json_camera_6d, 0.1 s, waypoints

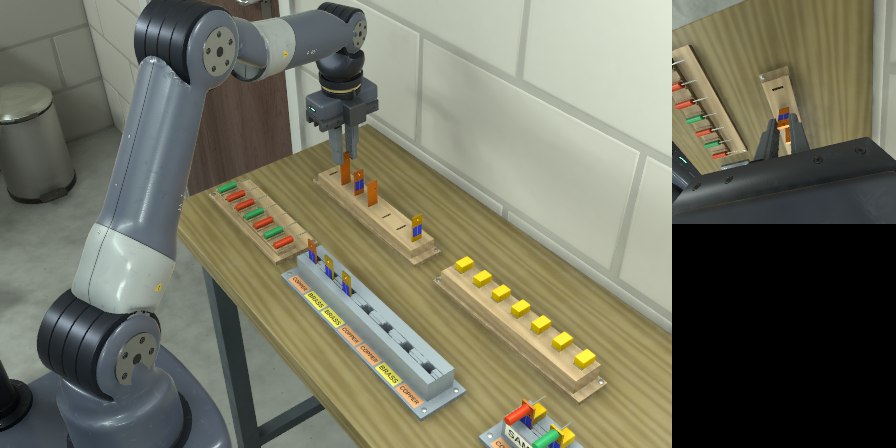R 14 -118 1331, 5 78 62, 82 -38 42, 17. Base. Camera 827, -4 -78 -62
{"arm": {"position": [0.014, -0.118, 1.331], "rotation": [-0.568, -0.492, 0.660, 0.822, -0.383, 0.421], "gripper": 0.017}, "base": [0.000, 0.000, 0.000]}

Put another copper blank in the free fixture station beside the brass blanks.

{"arm": {"position": [0.014, -0.142, 1.289], "rotation": [-0.686, -0.427, 0.589, 0.726, -0.453, 0.517], "gripper": 0.000}, "base": [0.000, 0.000, 0.000]}
